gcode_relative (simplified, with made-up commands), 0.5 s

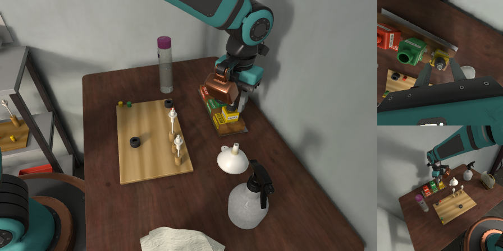R 682 -66 83, 0 0 -100, 37 -93 0, 45. Camera 291 -460 522, 39 60 -70, 85 -52 2

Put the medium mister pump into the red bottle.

G91 G1 X-49.1 Y-12.9 Z53.3
